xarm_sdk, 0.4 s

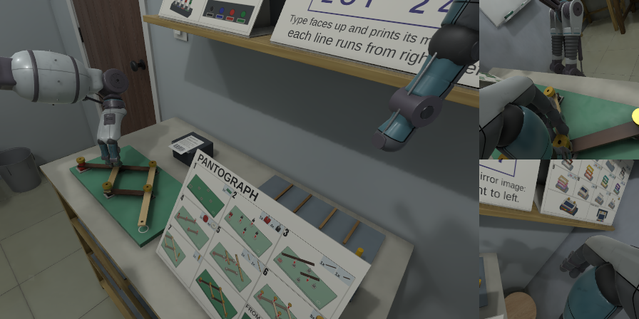R 590 -99 522, 0 -1 -100, 87 -50 0, 119, tips 21 -14 152, 30 130 154, 6 130 155. L 413 692 69, 2 0 -100, 37 93 0, 16, tips 22 -39 153, 34 -76 154, 9 -76 154. Base. Camera 334 -136 609, 48 66 -58, 83 -56 6
right.set_servo_cartesian([590.5, -98.6, 521.7, 179.9, 0.5, 60.0])
right.set_gripper_position(850)
right.move_thumb(21.3, -13.6, 151.9)
right.move_index(29.9, 129.6, 153.6)
right.move_middle(5.8, 130.3, 154.5)
left.set_servo_cartesian([412.5, 691.9, 68.8, 179.8, 1.0, 158.2])
left.set_gripper_position(117)
left.move_thumb(22.0, -39.4, 152.8)
left.move_index(33.6, -76.1, 154.5)
left.move_middle(8.9, -76.1, 153.9)
base.move(0.0, 0.0, 0.0)

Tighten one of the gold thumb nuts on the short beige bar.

right.set_servo_cartesian([590.3, -98.8, 521.6, 179.9, 0.5, 60.0])
right.move_thumb(21.2, -13.5, 151.9)
left.set_servo_cartesian([413.3, 691.8, 68.4, 180.1, 0.1, 124.8])
left.set_gripper_position(10)
left.move_thumb(22.1, -50.7, 149.7)
left.move_index(32.5, -69.4, 152.6)
left.move_middle(8.7, -71.0, 152.0)
base.move(0.0, -0.1, 0.0)
